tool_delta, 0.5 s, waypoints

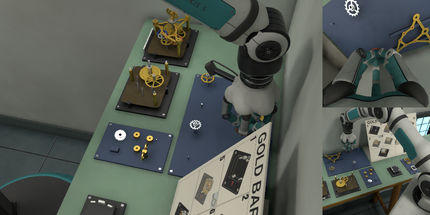R 145 648 460, 0 100 0, 100 0 -5, 3, tips 0 -10 145, 10 -3 146, 6 8 146, -5 7 145, -9 -3 145. Base. Camera 711, -5 78 62, 100 6 0

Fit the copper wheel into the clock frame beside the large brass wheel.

R592340467500500500497t500503498i495501497m497496497r503496497l505501497 B500500500
